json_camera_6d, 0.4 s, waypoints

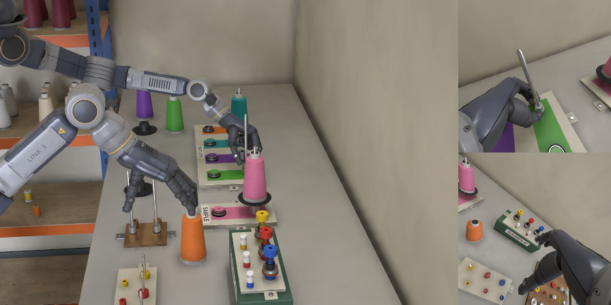R -130 98 1255, 1 91 42, 100 -4 6, 96, tips 15 -12 123, 21 106 124, 4 106 125, -13 107 122, -28 104 102. L 46 21 1887, 7 100 0, -100 7 -5, 17, tips 14 -31 124, 23 -64 126, 6 -62 125, -10 -43 56, -22 -42 51. Base. Camera 1693, -1 -91 -41
{"right": {"position": [-0.130, 0.098, 1.255], "rotation": [-0.068, -0.415, 0.907, 0.998, -0.037, 0.058], "gripper": 0.096, "thumb": [0.015, -0.012, 0.123], "index": [0.021, 0.106, 0.124], "middle": [0.004, 0.106, 0.125], "ring": [-0.013, 0.107, 0.122], "little": [-0.028, 0.104, 0.102]}, "left": {"position": [0.046, 0.021, 1.887], "rotation": [0.047, 0.000, -0.999, -0.996, 0.075, -0.047], "gripper": 0.017, "thumb": [0.014, -0.031, 0.124], "index": [0.023, -0.064, 0.126], "middle": [0.006, -0.062, 0.125], "ring": [-0.010, -0.043, 0.056], "little": [-0.022, -0.042, 0.051]}, "base": [0.000, 0.000, 0.000]}

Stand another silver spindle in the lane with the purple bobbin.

{"right": {"position": [-0.130, 0.098, 1.255], "rotation": [-0.068, -0.415, 0.907, 0.998, -0.038, 0.058], "gripper": 0.096, "thumb": [0.015, -0.012, 0.123], "index": [0.021, 0.106, 0.124], "middle": [0.004, 0.106, 0.125], "ring": [-0.013, 0.107, 0.122], "little": [-0.028, 0.104, 0.102]}, "left": {"position": [0.014, -0.014, 1.901], "rotation": [0.047, 0.000, -0.999, -0.996, 0.076, -0.047], "gripper": 0.029, "thumb": [0.015, -0.025, 0.124], "index": [0.024, -0.069, 0.126], "middle": [0.007, -0.069, 0.125], "ring": [-0.010, -0.041, 0.061], "little": [-0.021, -0.040, 0.058]}, "base": [0.000, 0.000, 0.000]}
